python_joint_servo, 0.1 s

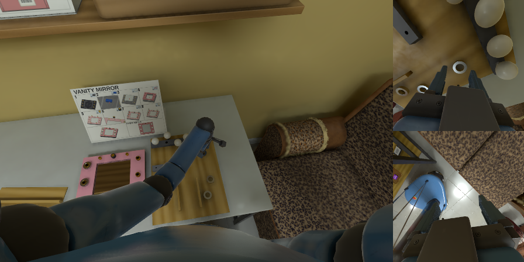R joints 99 -8 117 0 -109 -76, 32 -511 117, 0 0 -100, -40 -92 0, 94. L joints -27 24 65 0 -88 88, 520 -12 48, 0 0 -100, 87 -49 0, 54. Torso joints 772. Base. Camera 100 3 884, 54 3 -84, 5 -100 0
right.servo_j([1.732, -0.136, 2.040, -0.003, -1.905, -1.322])
right.gripper.move(0.094)
left.servo_j([-0.479, 0.414, 1.127, -0.003, -1.544, 1.540])
left.gripper.move(0.054)
torso.move(0.772)
base.move(0.000, 0.000, 0.000)

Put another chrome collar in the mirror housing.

right.servo_j([1.731, -0.136, 2.040, -0.003, -1.905, -1.321])
left.servo_j([-0.474, 0.433, 1.047, -0.003, -1.484, 1.534])
